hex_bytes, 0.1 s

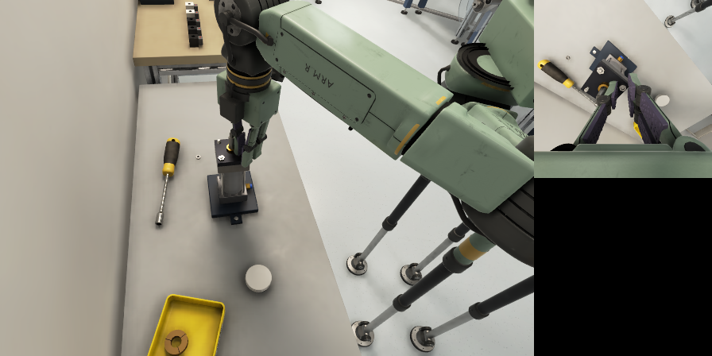R -4 419 398, 0 100 0, 78 0 -62, 16. Base. Camera 584, 6 78 62, 100 -8 0

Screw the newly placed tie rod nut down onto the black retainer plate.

8027FA8048017FF541DE5800800800
